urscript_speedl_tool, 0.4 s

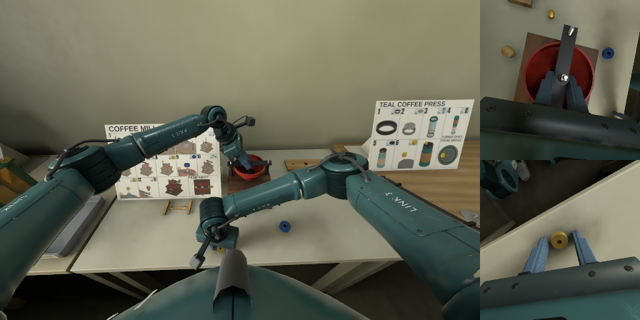R -61 545 199, 0 100 1, -97 0 22, 41. L 27 389 429, 50 87 2, 3 0 -100, 22. Base. Head -2 41. Camera 558, 0 66 75, 100 0 0

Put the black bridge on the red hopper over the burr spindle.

speedl(in_tool([0.000, 0.000, 0.000, 0.00, 0.00, 0.00]), a=5) # right
rq_move(253) # right
speedl(in_tool([-0.002, 0.000, 0.003, -0.01, 0.01, 0.02]), a=5) # left
rq_move(169) # left
set_base([0.000, 0.000, 0.000])
set_head([0.00, 0.00])
